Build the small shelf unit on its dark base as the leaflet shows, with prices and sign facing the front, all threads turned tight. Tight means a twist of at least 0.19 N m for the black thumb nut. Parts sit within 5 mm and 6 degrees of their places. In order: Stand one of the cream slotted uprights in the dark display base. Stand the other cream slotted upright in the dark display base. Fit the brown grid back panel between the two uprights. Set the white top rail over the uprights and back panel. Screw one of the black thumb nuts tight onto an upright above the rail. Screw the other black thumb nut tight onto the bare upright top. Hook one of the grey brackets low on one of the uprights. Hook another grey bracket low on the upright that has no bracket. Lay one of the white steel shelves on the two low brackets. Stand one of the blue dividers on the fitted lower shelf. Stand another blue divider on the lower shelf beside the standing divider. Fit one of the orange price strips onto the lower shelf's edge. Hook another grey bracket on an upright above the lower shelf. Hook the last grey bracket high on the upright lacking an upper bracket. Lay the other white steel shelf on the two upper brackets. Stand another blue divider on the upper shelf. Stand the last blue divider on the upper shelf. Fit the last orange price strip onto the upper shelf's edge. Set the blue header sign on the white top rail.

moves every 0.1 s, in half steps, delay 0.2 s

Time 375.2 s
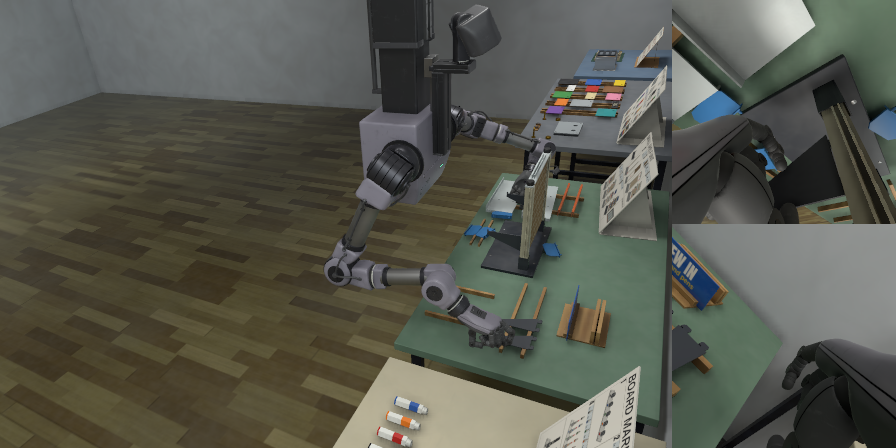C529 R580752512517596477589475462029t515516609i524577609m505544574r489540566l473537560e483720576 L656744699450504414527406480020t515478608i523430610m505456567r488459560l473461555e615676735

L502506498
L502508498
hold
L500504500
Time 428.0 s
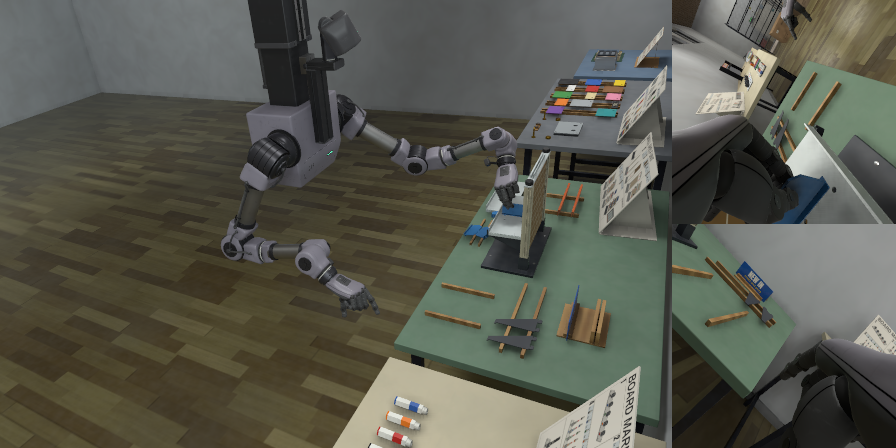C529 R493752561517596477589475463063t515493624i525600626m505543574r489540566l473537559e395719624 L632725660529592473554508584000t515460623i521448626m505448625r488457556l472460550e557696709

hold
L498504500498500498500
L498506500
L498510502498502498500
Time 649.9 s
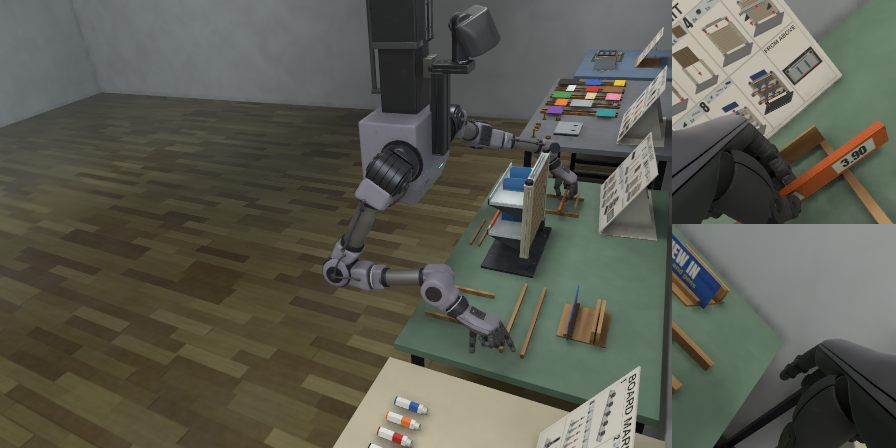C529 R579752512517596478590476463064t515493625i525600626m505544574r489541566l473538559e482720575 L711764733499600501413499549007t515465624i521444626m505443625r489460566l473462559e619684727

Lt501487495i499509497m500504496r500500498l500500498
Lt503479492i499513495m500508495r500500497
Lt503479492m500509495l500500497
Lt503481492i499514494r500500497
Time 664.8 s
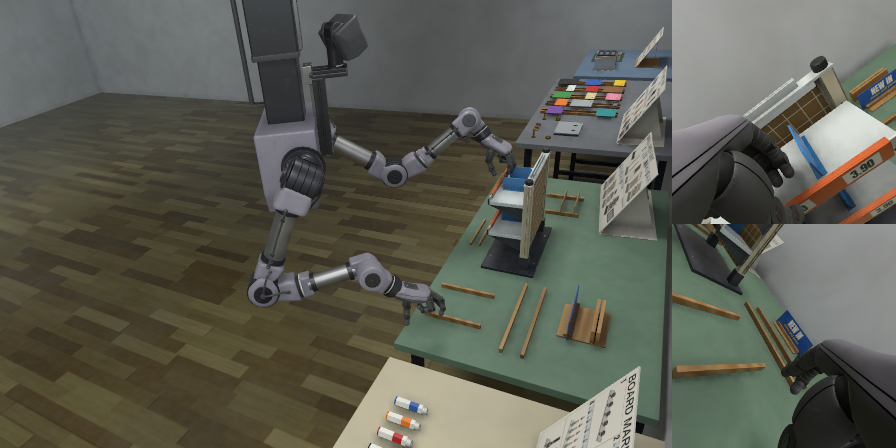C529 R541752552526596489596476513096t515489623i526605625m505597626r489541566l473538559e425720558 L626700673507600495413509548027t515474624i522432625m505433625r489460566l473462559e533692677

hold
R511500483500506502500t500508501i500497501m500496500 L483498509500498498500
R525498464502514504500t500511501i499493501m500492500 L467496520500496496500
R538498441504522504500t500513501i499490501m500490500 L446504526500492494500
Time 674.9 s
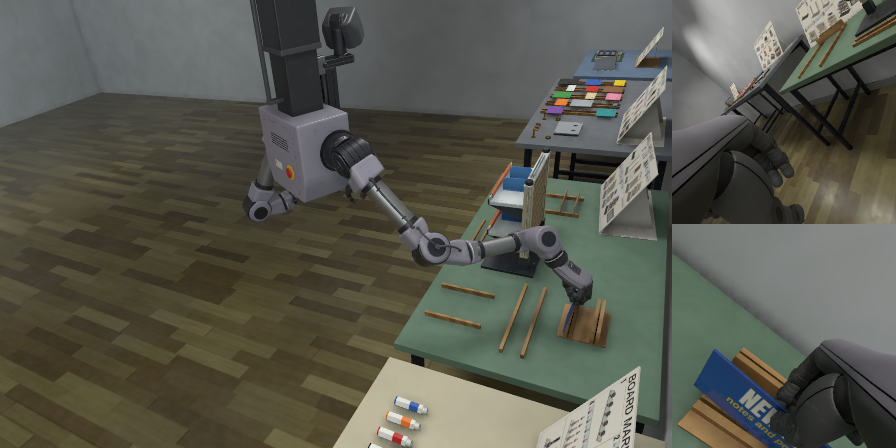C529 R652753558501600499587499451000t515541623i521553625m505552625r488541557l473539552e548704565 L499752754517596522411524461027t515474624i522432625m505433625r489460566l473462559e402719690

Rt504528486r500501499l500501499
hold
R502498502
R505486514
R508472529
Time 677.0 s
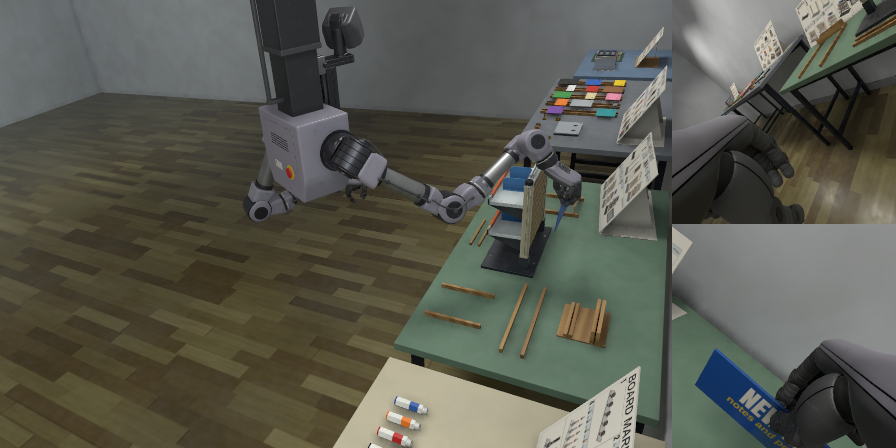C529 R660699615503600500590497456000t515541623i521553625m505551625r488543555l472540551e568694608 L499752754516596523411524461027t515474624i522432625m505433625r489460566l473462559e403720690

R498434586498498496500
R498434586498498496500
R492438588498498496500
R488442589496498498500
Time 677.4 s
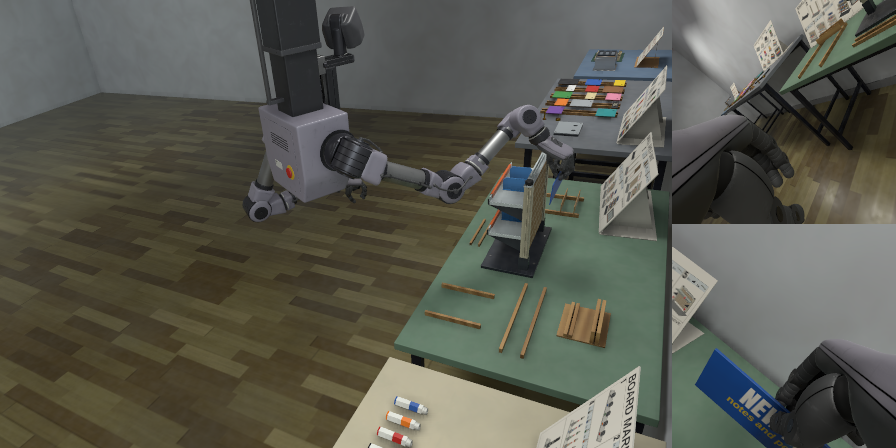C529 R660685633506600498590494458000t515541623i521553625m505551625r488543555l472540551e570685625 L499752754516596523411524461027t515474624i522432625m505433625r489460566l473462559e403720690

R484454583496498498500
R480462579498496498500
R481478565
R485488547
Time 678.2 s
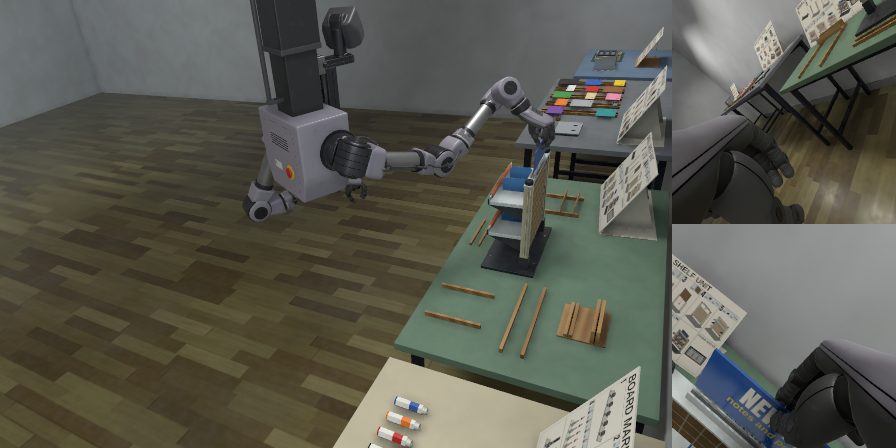C529 R655671660508600496591491460000t515541623i521553625m505551625r488543555l472540551e566671646 L499752754516596522411524461027t515474624i522432625m505433625r489460566l473462559e403720690

hold
R498502502498500498500
R496504504
R496506506498500498500
R496506504498500496500
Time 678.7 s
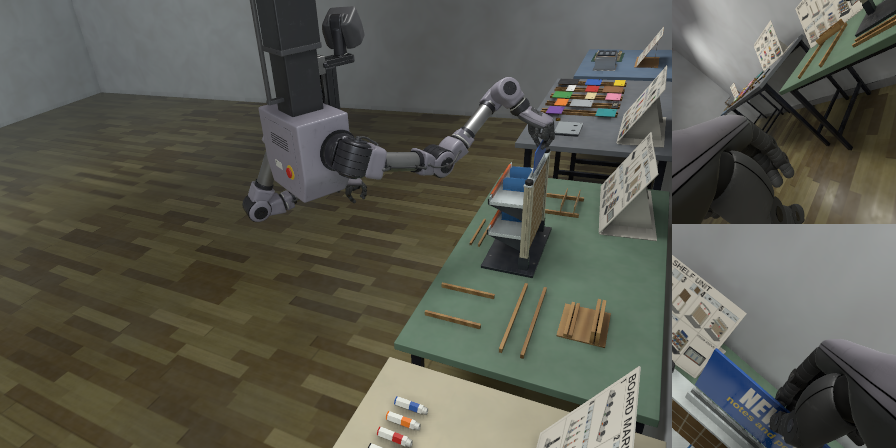C529 R655672660509600496591490460000t515541623i521553625m505551625r488543555l472540551e566671646 L499752754517596522411524461027t515474624i522432625m505433625r489460566l473462559e402719690

R496504502498500498500
Rt505527487i499483492l500501500
hold
hold
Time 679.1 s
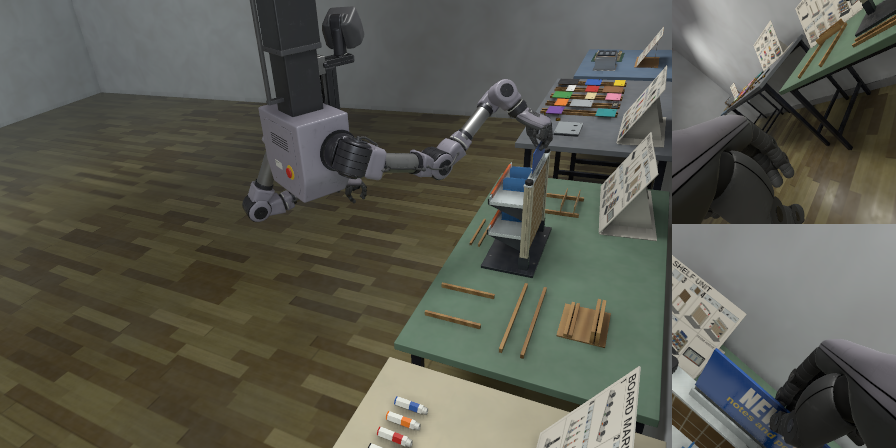C529 R654673661510599494591488461000t515541623i521553625m505551625r488543555l472540551e565673647 L499752754516596522411524461027t515474624i522432625m505433625r489460566l473462559e403720690

R500502500
R500504500
R502506500
R502508500500498500500
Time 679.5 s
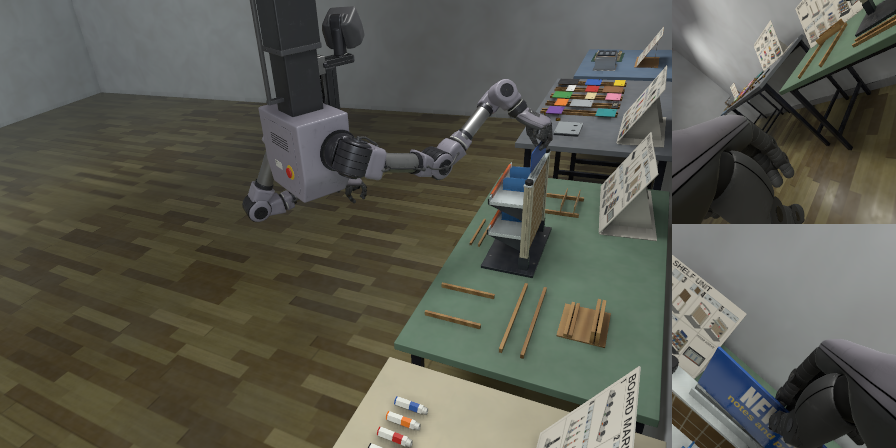C529 R654673661510599494591488461000t516540623i521553625m505551625r488543555l472541551e565673647 L499752754517596522411524461027t515474624i522432625m505433625r489460566l473462559e402720690

R500510500
R500514500
R498518500
R498520500
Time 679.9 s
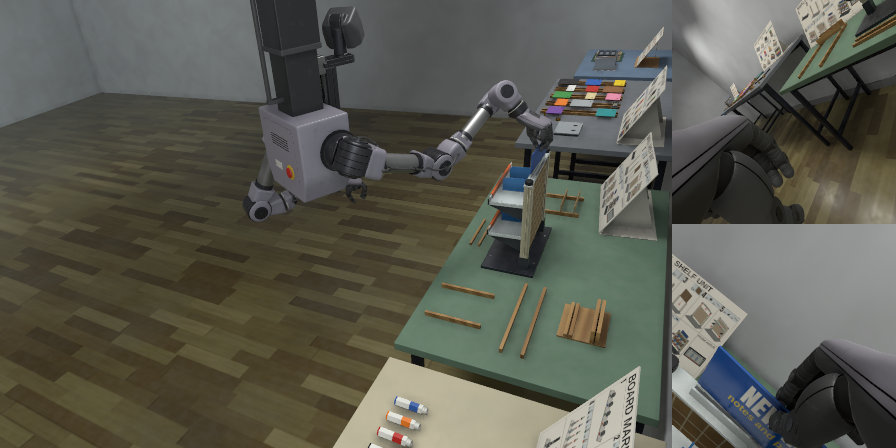C529 R654674661511599495591488461000t516540623i521553625m505551624r488543555l472541551e565674647 L499752754517596522411524461027t515474624i522432625m505433625r489460566l473462559e402719690

R498522502
R498524502
R498524500500500504500
hold
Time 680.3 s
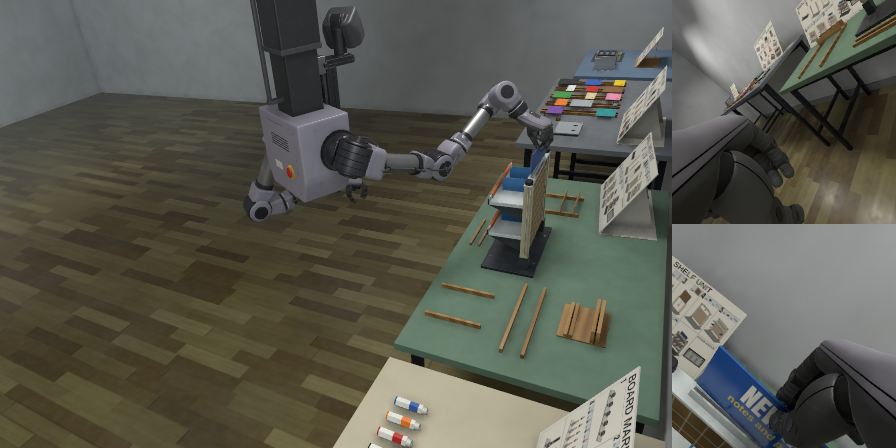C529 R655674661511599495591487461000t516541623i521553625m505551624r488543555l472541551e564675647 L499752754517596522411524461027t515474624i522432625m505433625r489460566l473462559e402719690

R496526502502500506500t503528486i499484493m500486492
R496526502
hold
R496524502500500504500
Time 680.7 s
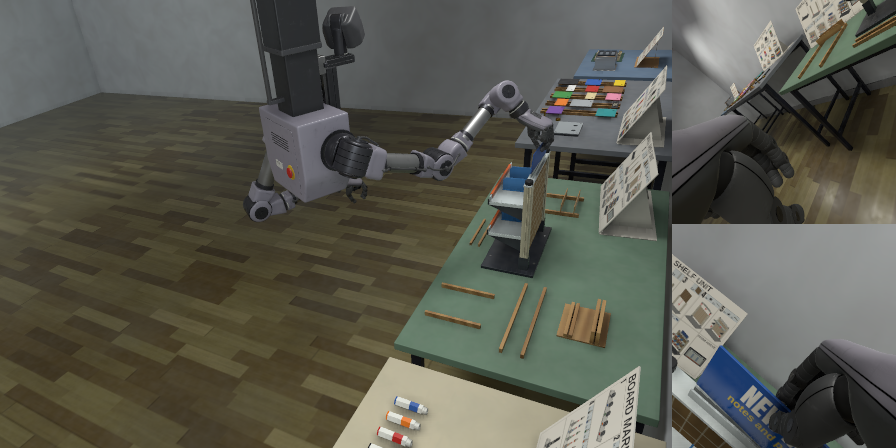C529 R655674660510599496591489461000t516541623i521553625m505551624r488543555l472541551e565674646 L499752754517596522411524461027t515474624i522432625m505433625r489460566l473462559e402719690

R500504500502500502500
R504498498
hold
hold
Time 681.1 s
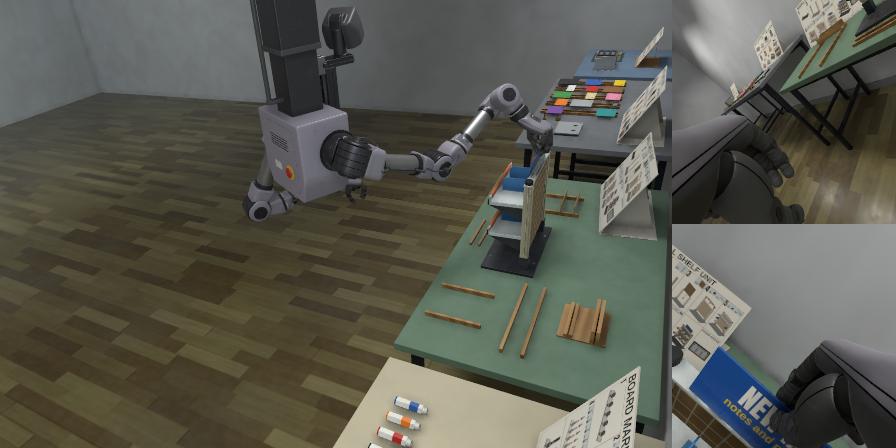C529 R655677661507600496592492461000t516541623i521554626m505552625r488543555l472541551e565675646 L499752754517596522411524461027t515474624i522432625m505433625r489460566l473462559e402720690

hold
hold
R500494500
R500490500
R498484500
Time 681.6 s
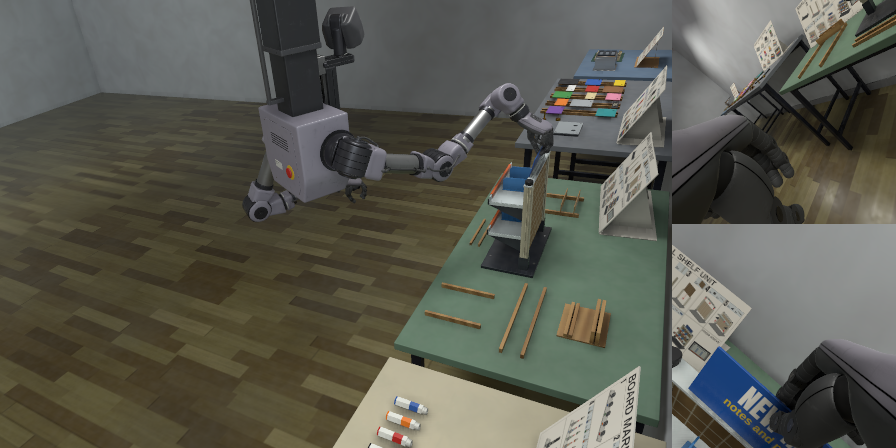C529 R655677661507600496592492461000t516541623i521553626m505552625r488543555l472541551e565675646 L499752754517596522411524461027t515474624i522432625m505433625r489460566l473462559e402720690

R498482500
R498482502
R500486502
Rm500484490
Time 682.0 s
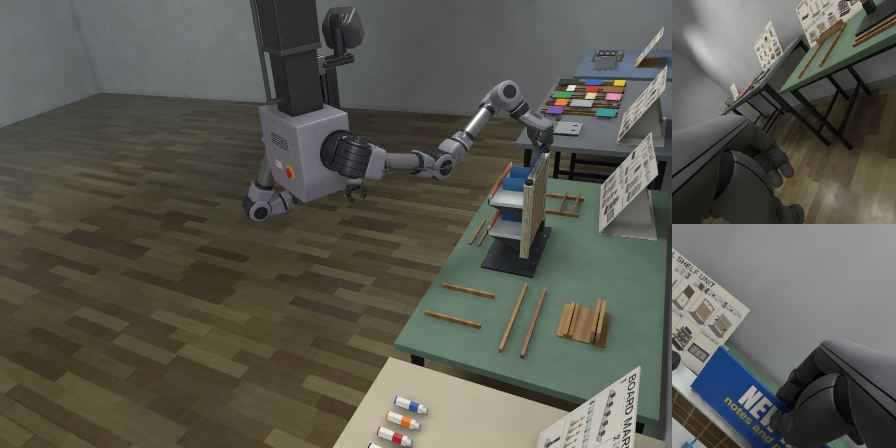C529 R654674660507600496592492461000t516541623i521554626m505552625r488543555l472541551e566673646 L499752754517596522411524461027t515474624i522432625m505433625r489460566l473462559e402720690

R500498500
hold
R500500500500498500500
hold
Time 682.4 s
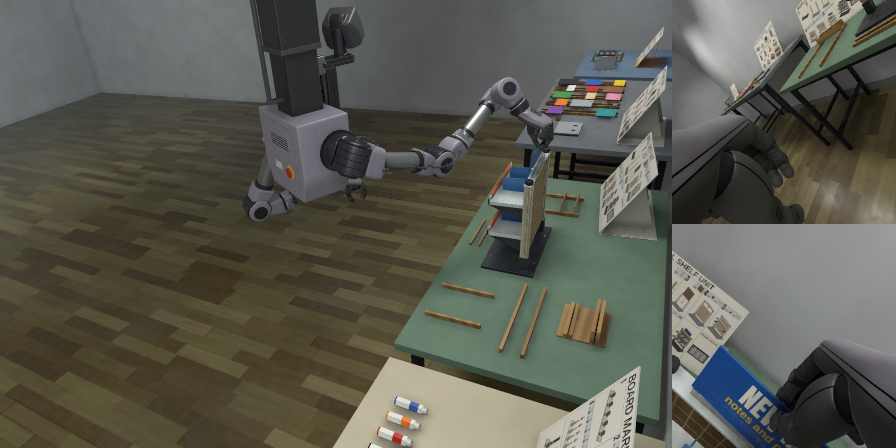C529 R654672661507600496592492461000t516541623i521554626m505551625r488543555l472541551e566672647 L499752754517596522411524461027t515474624i522432625m505433625r489460566l473462559e402720690

hold
R498500500498500498500
R498500500494500494500
R498502502493498489500
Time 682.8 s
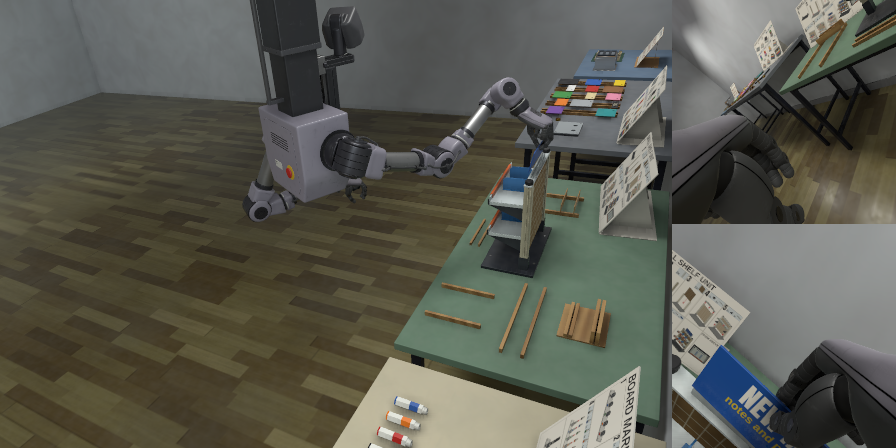C529 R654672661507600496592492462000t516541623i521554626m505551625r488543555l472541551e566672647 L499752754517596522411524461027t515474624i522432625m505433625r489460566l473462559e402720690

R496504504491496487500
R496502504491496485500
R496502502491498485500
R498500502493498487500
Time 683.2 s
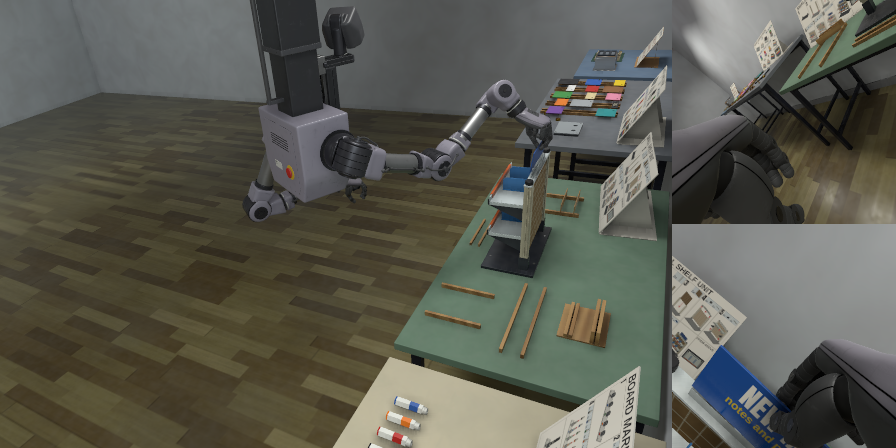C529 R654672661514599492592484464000t516541623i521554626m505551625r488543555l472541551e564675648 L499752754516596522411524461027t515474624i522432625m505433625r489460566l473462559e403720690

R498502502495498492500
R498500500496498496500
hold
hold
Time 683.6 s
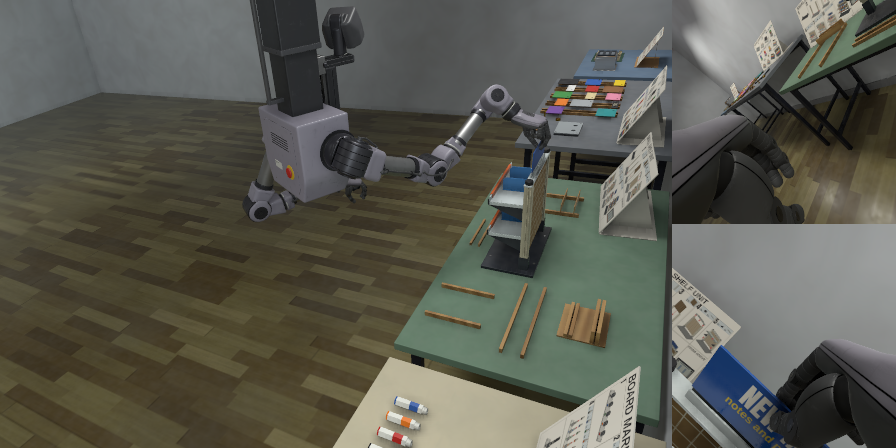C529 R654673661523596487590474466000t516541623i521554626m505551625r488543555l472541551e560680649 L499752754516596522411524461027t515474624i522432625m505433625r489460566l473462559e403720690

R502502500
R502504500
R502506500500502498500
R500508498
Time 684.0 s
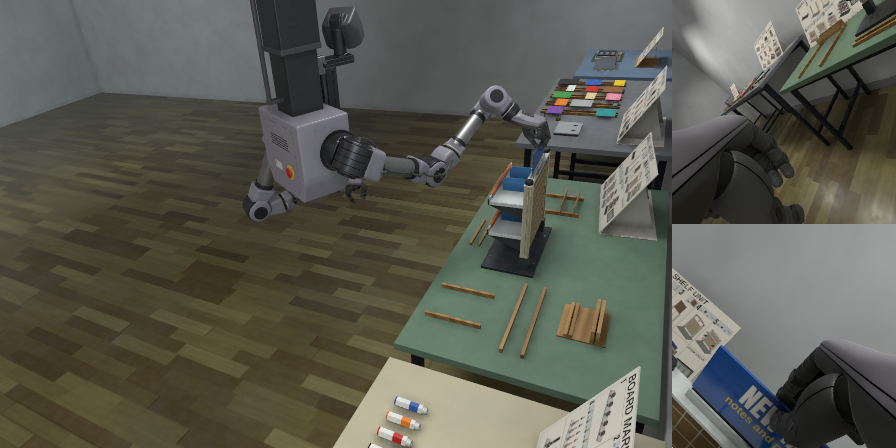C529 R654673661524596486591473467000t516541623i521554626m505551625r488543555l472541551e560680649 L499752754517596522411524461027t515474624i522432625m505433625r489460566l473462559e403720690

R500510500
R500512500
R500512500
R500510500
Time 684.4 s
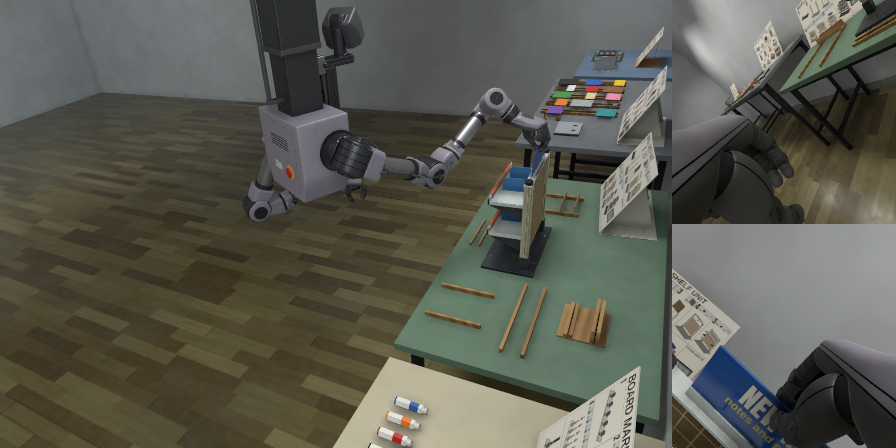C529 R654675661524596486590472466000t516541623i521554626m505551625r488543555l472541551e560681648 L499752754516596522411524461027t515474624i522432625m505433625r489460566l473462559e402720690

R500508500
R502506500502500502500
hold
R502500498
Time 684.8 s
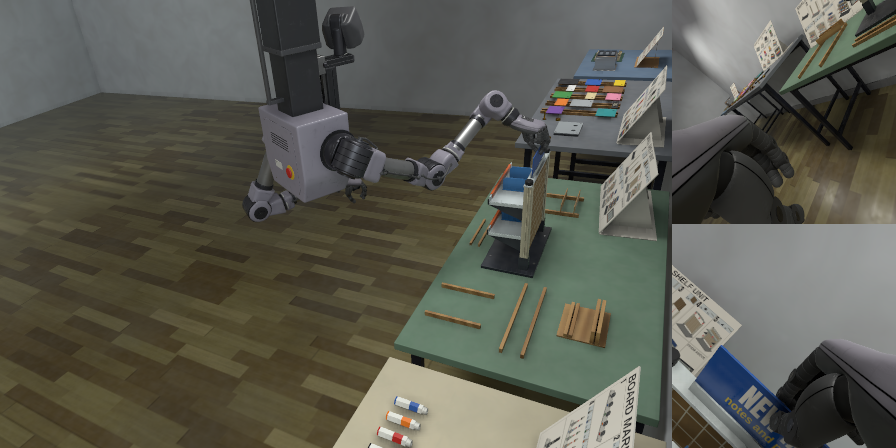C529 R654677661524596486590473466000t516541623i521554626m505551625r488543555l472541551e559683648 L499752754517596522411524461027t515474624i522432625m505433625r489460566l473462559e402720690

R500502498500500502500
R502502498
R502500498502500502500
R502500498502500502500
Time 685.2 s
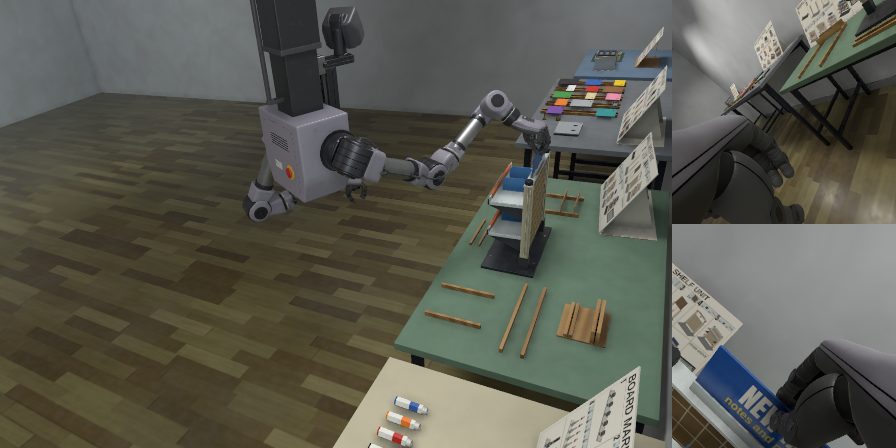C529 R654677661523597487590474466000t516541623i521554626m505551625r488543555l472541551e560682648 L499752754517596522411524461027t515474624i522432625m505433625r489460566l473462559e402719690

Rt504527487m500483489
R500500500500500502500
hold
hold
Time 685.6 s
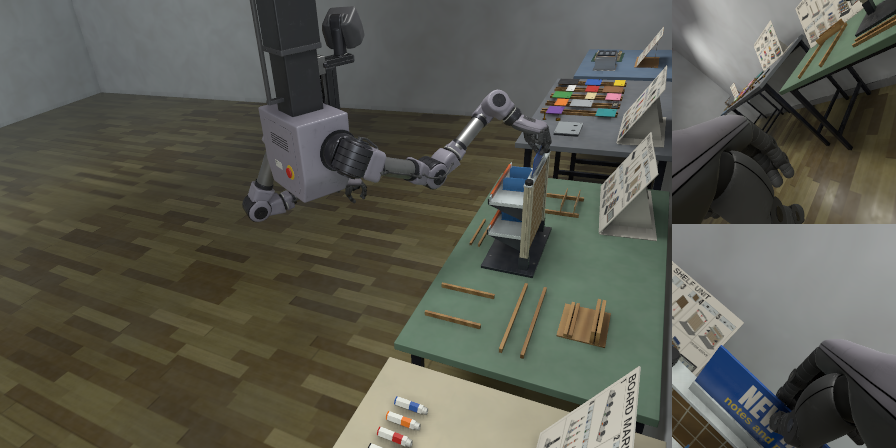C529 R654677661521597488591476466000t516541623i521554626m505551625r488543555l472541551e560682647 L499752754517596522411524461027t515474624i522432625m505433625r489460566l473462559e402719690

Rt503521491i499487495m500487492
Rt501507498i500496499m500495498
Rt500499500i500501500m500501500
hold
R500502500m500501499
Rt500500499i500501500
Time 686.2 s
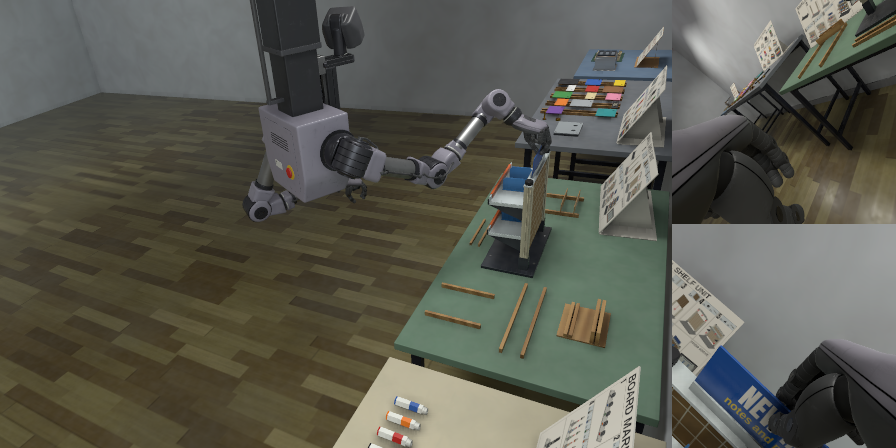C529 R654677661521597488591476466000t516539624i521555626m505553626r488543555l472541551e560681647 L499752754517596522411524461027t515474624i522432625m505433625r489460566l473462559e402719690

Rt500497500i500503500m500503500
Rt500492500i501508499m500509500r500499503l500499502
Rt499488501i501510499m500512500r500499505l501498505
Rt499492501i501507500m500509500r500499506l501497505
Rm500504500r500499506l500498506
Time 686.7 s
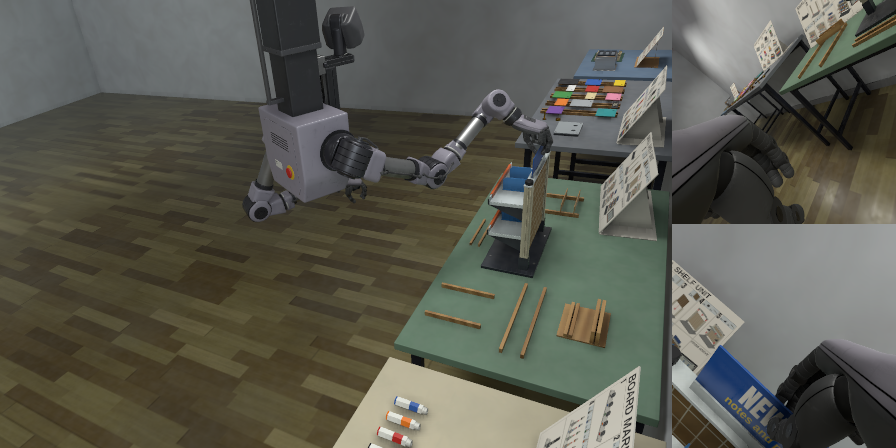C529 R654677661521597488591476466011t516534624i522560625m505559625r488542557l472540552e560681647 L499752754517596522411524461027t515474624i522432625m505433625r489460566l473462559e402720690

Rr500499505
Rt500501500r500499504
R500494500r500499502l500500501
R498488502
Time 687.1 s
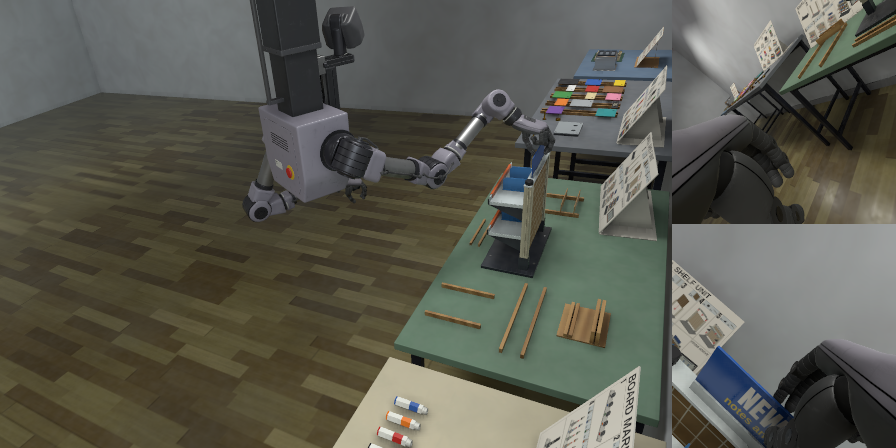C529 R654677661521597488591476466023t515528624i522566626m505565625r489541564l473537558e560681647 L499752754517596522411524461027t515474624i522432625m505433625r489460566l473462559e402720690

R496478504
R494472504
R494472504
R494476502
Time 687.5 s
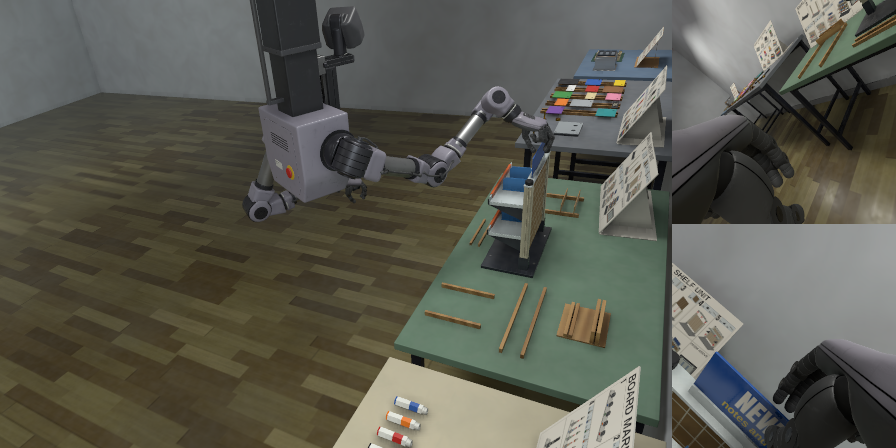C529 R654674661521597488591476466022t515528624i522566626m505565625r489540566l473537559e561680648 L499752754517596522411524461027t515474624i522432625m505433625r489460566l473462559e402720690

R496486502
hold
hold
hold
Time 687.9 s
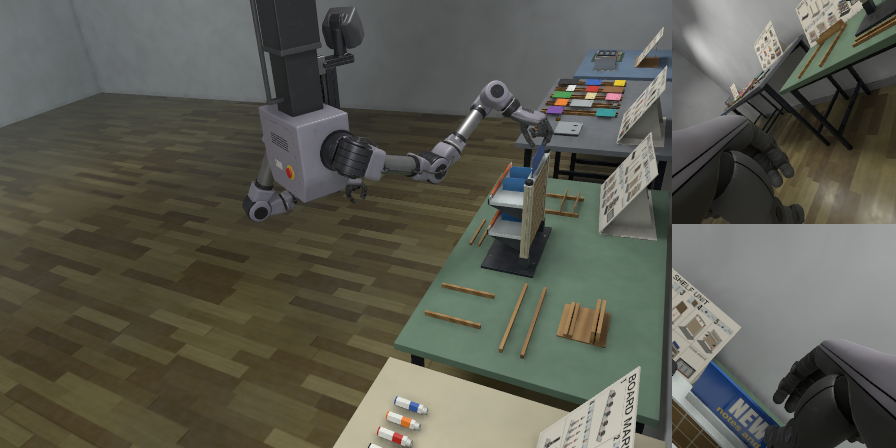C529 R653670662521597488591476466022t515528624i522566626m505565625r489540566l473537559e561678649 L499752754517596522411524461027t515474624i522432625m505433625r489460566l473462559e402720690

hold
hold
hold
R482496495500496500500t500496500i500503500m500503500
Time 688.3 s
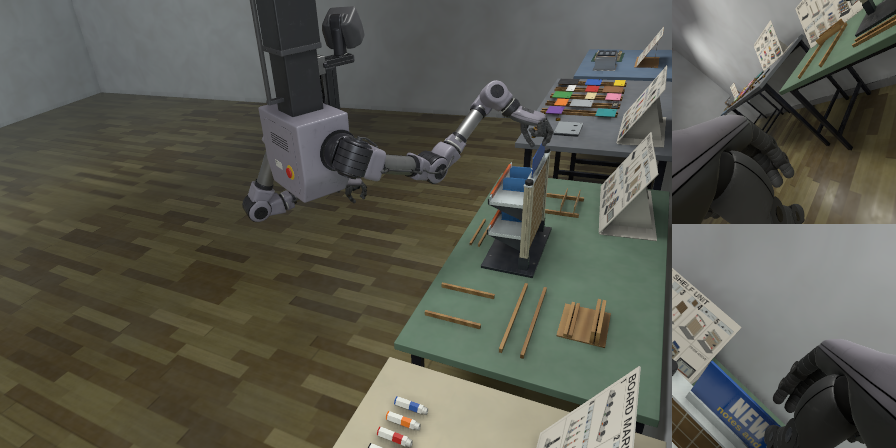C529 R653670662521597488591476466022t515528624i522566626m505565625r489540566l473537559e561678649 L499752754517596522411524461027t515474624i522432625m505433625r489460566l473462559e402720690

R463490489500492500500t500493500i501507500m500507500
R441490482500486500500t500490500i501509500m500510500
R426494475500482500500t500489500i501511500m500511500
R418506464500480500500t500489500i501511500m500511500
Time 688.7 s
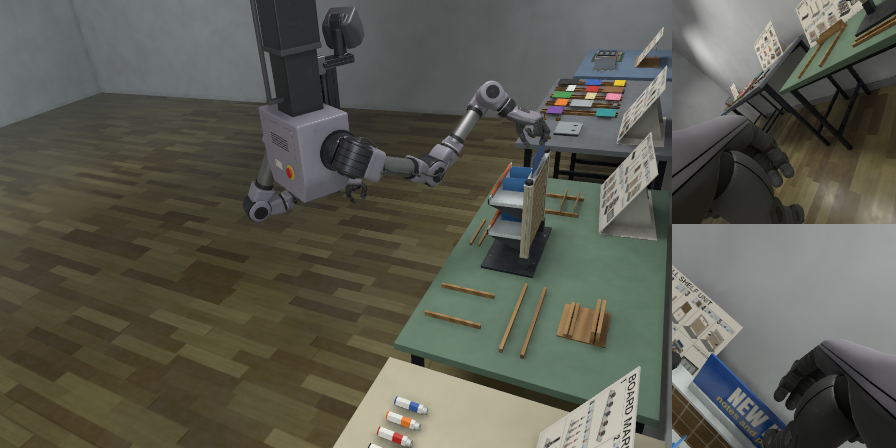C529 R647668660522597489592476470032t515524624i523570626m505570625r489540566l473537559e560680649 L499752754516596522411524461027t515474624i522432625m505433625r489460566l473462559e403720690

R417522454500478500500t500489500i501511500m500511500
R422540446498478502500t500489500i501510500m500510500
R430552443498480502500
R438562442496482502500
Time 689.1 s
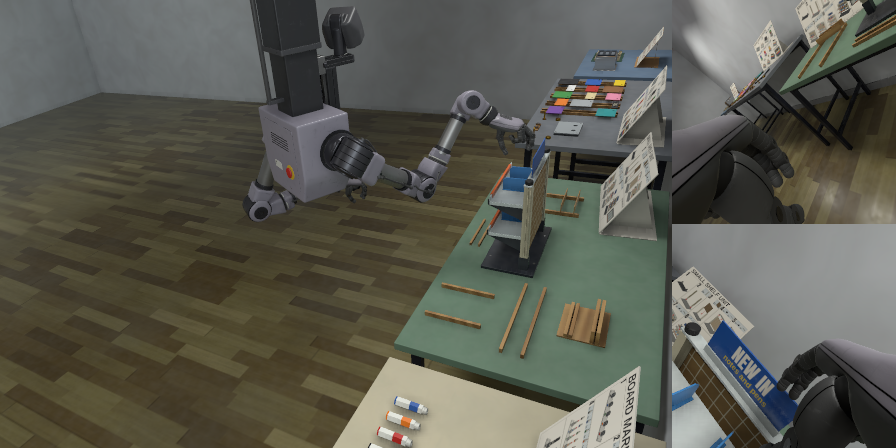C529 R630671652524597492595475484059t515510625i524584626m505584625r489540566l473537559e551693648 L499752754516596522411524461027t515474624i522432625m505433625r489460566l473462559e402720690

R444572442494482502500
R448578444492482501500
R451580449492484501500
R453582453490484503500
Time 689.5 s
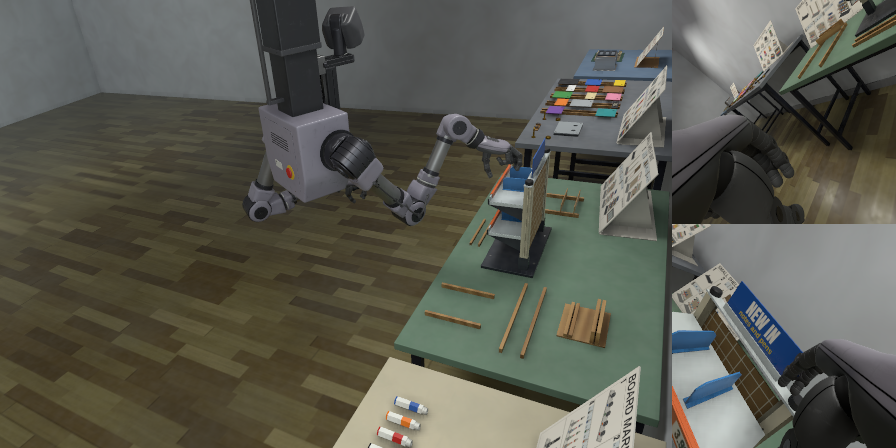C529 R617685640525597493597475498070t515504624i524589626m505589625r489540566l473537559e541709638 L499752754516596522411524461027t515474624i522432625m505433625r489460566l473462559e402720690

R453586457490482503500
R451588460492480503500
R450590464492480503500
R448590470494478504500
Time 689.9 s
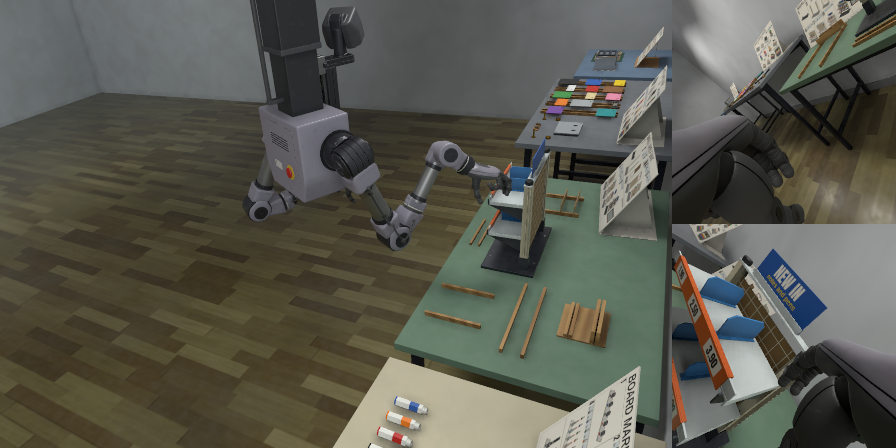C529 R607702630525596489596477513070t515504624i524589626m505589625r489540566l473537559e526722622 L499752754517596522411524461027t515474624i522432625m505433625r489460566l473462559e402719690

R449588478498476502500
R447592484500474502500
R443594490502474502500
R440592494504472502500
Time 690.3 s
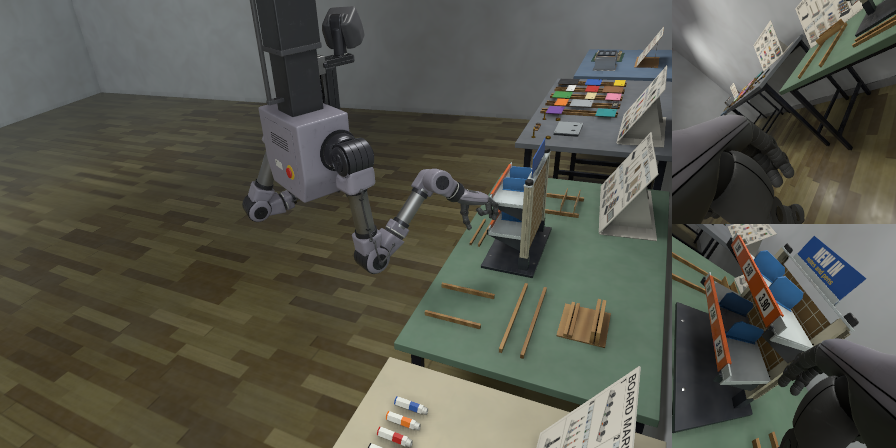C529 R597721625525596490593479530070t515504624i524589626m505589625r489540566l473537559e506729602 L499752754517596522411524461027t515474624i522432625m505433625r489460566l473462559e402719690

R442588496506472500500
R446582494506472498500
R448574492506474496500
R458560493504480496500
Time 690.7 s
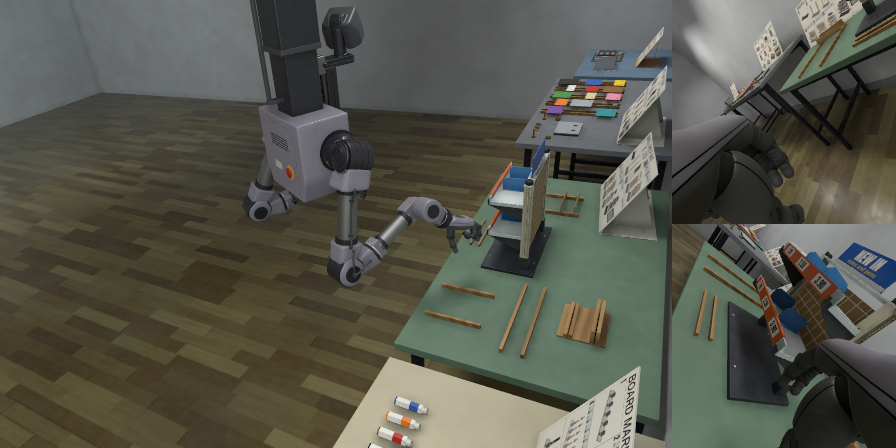C529 R584741624526597497585479547070t515504624i524589626m505589625r489540566l473537559e485726583 L499752754517596522411524461027t515474624i522432625m505433625r489460566l473462559e402719690

R468544494504486498500
R486522497502492498500
hold
hold
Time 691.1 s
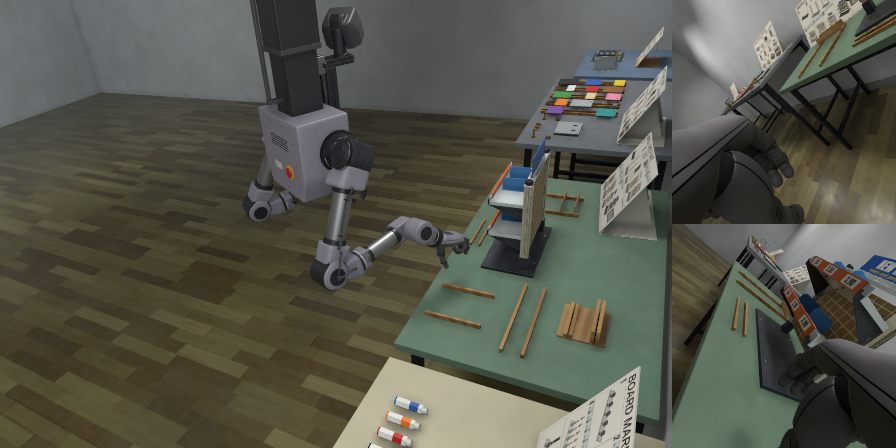C529 R576752623528596503578476558070t515504624i524589626m505589625r489540566l473537559e473720571 L499752754516596522411524461027t515474624i522432625m505433625r489460566l473462559e402720690

hold
hold
hold
R500500500
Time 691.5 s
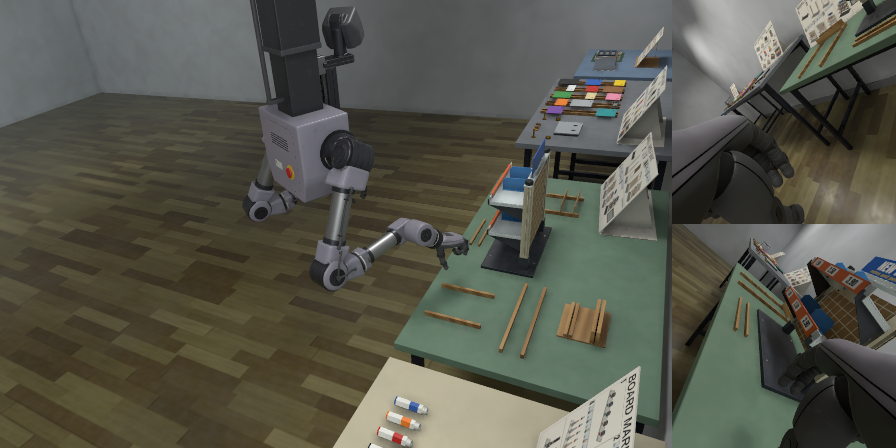C529 R576752622528596504577475558070t515504624i524589626m505589625r489540566l473537559e473719570 L499752754517596522411524461027t515474624i522432625m505433625r489460566l473462559e402720690

hold
hold
hold
hold
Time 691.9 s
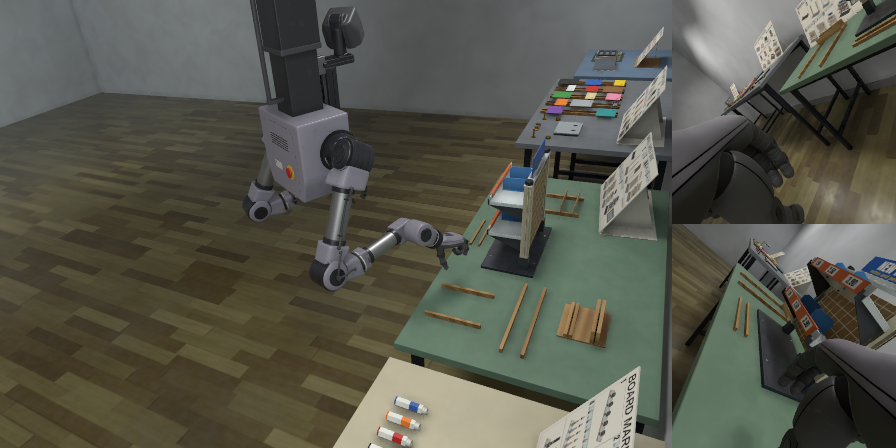C529 R576752622528596504577475558070t515504624i524589626m505589625r489540566l473537559e473719570 L499752754517596522411524461027t515474624i522432625m505433625r489460566l473462559e402720690

hold
hold
hold
hold
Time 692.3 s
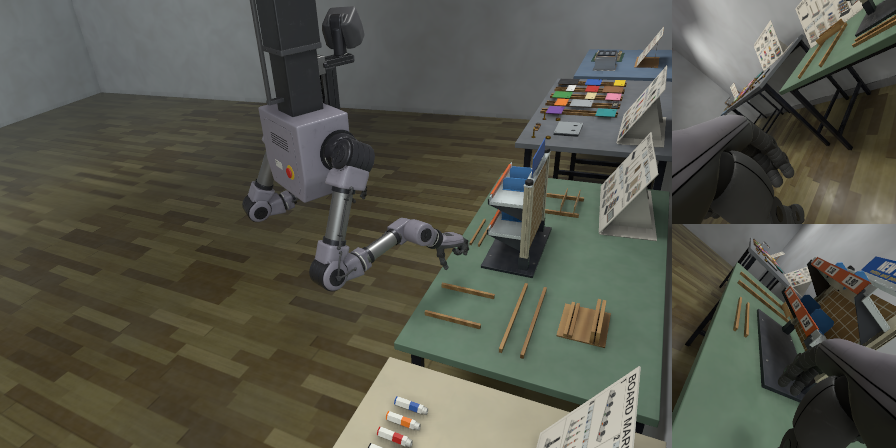C529 R576752622528596504577475558070t515504624i524589626m505589625r489540566l473537559e473719570 L499752754517596522411524461027t515474624i522432625m505433625r489460566l473462559e402720690

done
